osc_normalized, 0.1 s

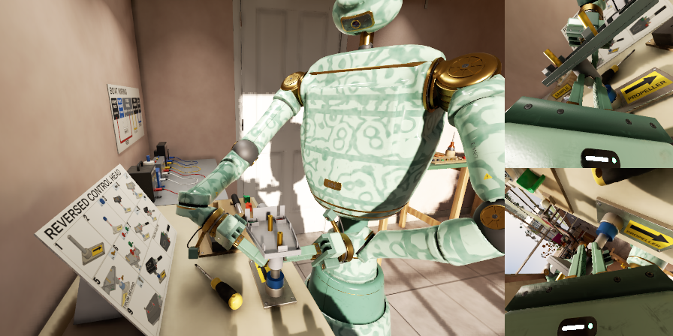R 444 22 92, -43 72 -54, -30 -68 -67, 12. L 384 51 91, 90 -43 0, -27 -56 -78, 18. Base. Camera 764 396 455, -60 -75 -28, -78 62 -1

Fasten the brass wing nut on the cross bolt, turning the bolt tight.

[0.000, 0.000, 0.000, 0.000, 0.000, 0.000, 1.00, 0.001, 0.002, 0.000, 0.308, -0.148, 0.000, 1.00, 0.000, 0.000, 0.000]
